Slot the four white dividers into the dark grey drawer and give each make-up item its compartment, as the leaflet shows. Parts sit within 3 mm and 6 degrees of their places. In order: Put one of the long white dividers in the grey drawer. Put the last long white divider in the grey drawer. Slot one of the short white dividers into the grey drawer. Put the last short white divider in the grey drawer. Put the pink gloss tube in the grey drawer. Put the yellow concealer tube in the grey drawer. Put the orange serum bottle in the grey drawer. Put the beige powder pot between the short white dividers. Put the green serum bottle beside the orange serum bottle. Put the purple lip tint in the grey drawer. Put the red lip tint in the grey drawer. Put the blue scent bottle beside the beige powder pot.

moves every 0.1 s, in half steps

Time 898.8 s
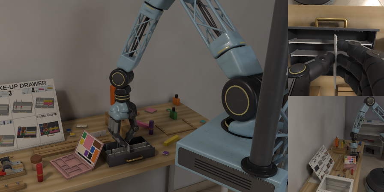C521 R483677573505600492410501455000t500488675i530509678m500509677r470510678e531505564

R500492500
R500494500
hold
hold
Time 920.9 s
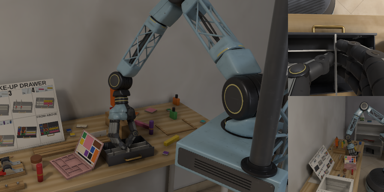C521 R483684574509591459409491460000t500487676i530508678m500509677r470510678e540525588

R517500508
R517500508
R514500508
R513500507
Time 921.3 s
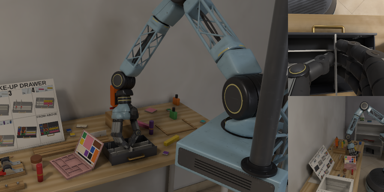C521 R486684576509591458409490460000t500487676i530508678m500509677r470510678e542525589

hold
hold
Ri500495498m500495497r500494497
hold
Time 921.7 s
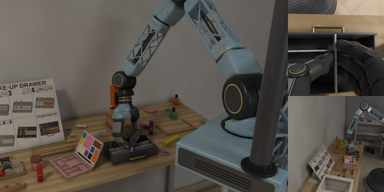C521 R487684576509591458409491460000t500487676i530508678m500509677r470510678e543525589

Rt500507497i500496499m500496498r500495498
Rt500503499i500499500m500499500r500499500
Rt500499500i500500499m500500501r500500501
Ri500500499m500501500r500501500
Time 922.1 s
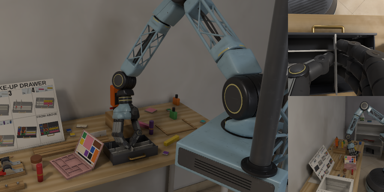C521 R487684576509591458409491460001t500486676i530509678m500510678r470511679e543525589

Rt500499500i500501500m500501500r500501500
Ri500501500m500501500r500502500
Rt500497500i500504500m500503500r500504500
Rt500496500m500504500
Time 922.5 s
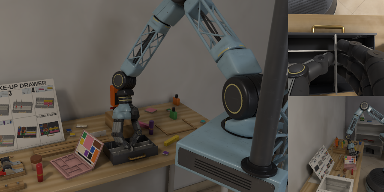C521 R487684576509591458409491460003t500485676i530510678m500511678r470513679e543525589

Rm500503500
Rt500499499i500504500m500502500
Rm500502500
hold
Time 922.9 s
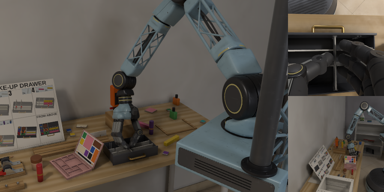C521 R487684576509591458409491460009t500483675i530515678m500515678r470515679e543525589

hold
hold
R500480500
R500460500500498500500
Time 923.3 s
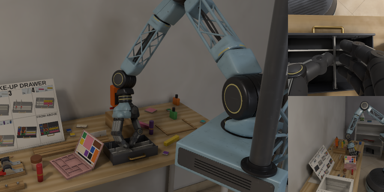C521 R487681577509591459409491460009t500483675i530515678m500515678r470515679e543524588

R496444504502492504500
R486446512502484507500t500498500i500501500m500501500r500502499
R473462524505470513500
R459484533505456518500r500502500
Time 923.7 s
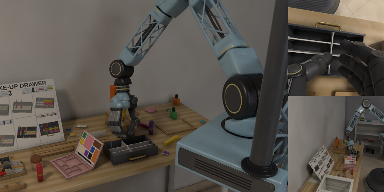C521 R483672580509592463418485445011t500481675i530516678m500516678r470516678e546518585

R449500543506444522500
R444504549509434525500
R441504549511430527500
R439504550511430524500
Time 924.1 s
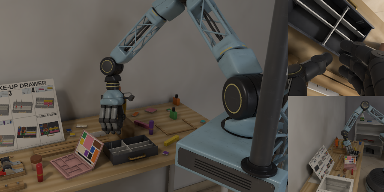C521 R470673590508596472457478413012t500481675i530516678m500516678r470517678e545523589

R439506550511430521500
R439506550512430519500
R442504547511432518500
R446502543510434515500
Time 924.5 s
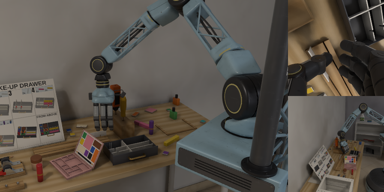C521 R458674601506598482508482402012t500481675i530516678m500516678r470517678e541531593

R453504538510442512500
R459504533510452510500
R468506525509462505500
R478508518507472504500
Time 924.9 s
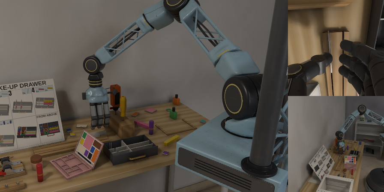C521 R450675608505599490542489410012t500481675i530516678m500516678r470517678e538537594

R488510510504484504500
R496512504
R499510501
R499504499500500500500
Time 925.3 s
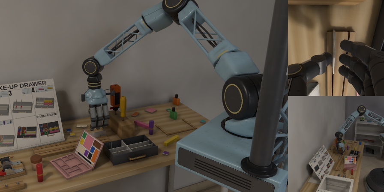C521 R449677609504600491546490412012t500481675i530516678m500516678r470517678e537539595

hold
hold
R500518503
R502534504i500499501m500499501r500498500
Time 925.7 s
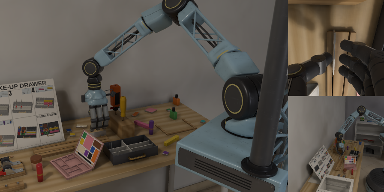C521 R449678609504600491546490412012t500481675i530516678m500516678r470517678e536540595

R500542503t500504501i500496501m500496501r500495500
R499536501i500495500m500496500
R500528500i500494500m500494500r500494500e497522509
R501518501t500505500i500494500m500494500r500494500
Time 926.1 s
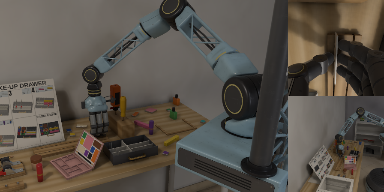C521 R448686609505600491546490412005t500484676i530512678m500513678r470513678e534545597

R503508500t500506500i500494500m500495500r500494500
Rt500506500m500496500
Rt500503499i500498499m500498499r500498499
Rt500507496i500496498m500496498r500496498
